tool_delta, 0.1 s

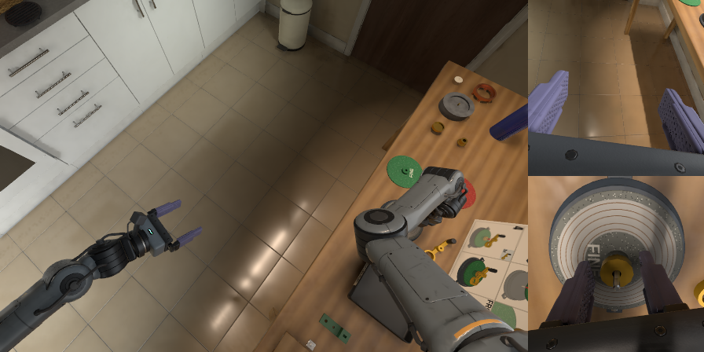R 500 878 190, 0 100 1, 90 1 -43, 48. L -220 711 154, 66 50 56, 66 -4 -75, 94. Camera 930, 0 93 37, 100 0 0

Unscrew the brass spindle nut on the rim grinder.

R500501500499500527460 L500500500
